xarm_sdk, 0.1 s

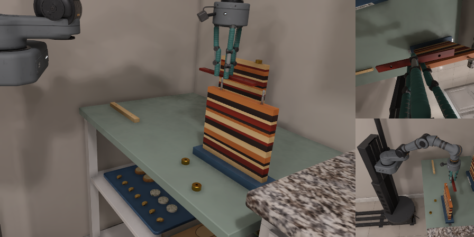R 679 -45 259, 0 0 -100, 76 -65 0, 32. Base. Camera 312 -924 442, 24 91 -34, 97 -23 5
arm.set_servo_cartesian([679.3, -45.0, 258.9, 180.0, 0.1, 49.8])
arm.set_gripper_position(215)
base.move(0.0, 0.0, 0.0)

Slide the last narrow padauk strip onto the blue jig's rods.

arm.set_servo_cartesian([678.9, -93.0, 283.9, 180.1, 0.2, 50.5])
arm.set_gripper_position(163)
base.move(-0.2, -0.1, 0.0)
